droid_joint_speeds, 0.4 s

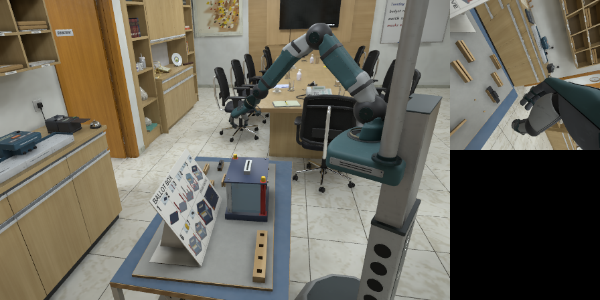R joints -3 34 104 0 -37, 674 23 280, 20 -36 -91, 85 53 -2, 33, tips 15 23 125, 21 71 126, 4 71 126. Torso joints 817. Base. Camera -250 1171 807, 61 -68 -41, -75 -65 -4

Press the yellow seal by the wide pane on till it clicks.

[0.01, 0.00, 0.00, 0.00, 0.00, 0.65, 0.000, 0.000, 0.000, 0.000, 0.000, 0.000, 0.000, 0.000, 0.000, 0.000, 0.010, 0.000, 0.193]
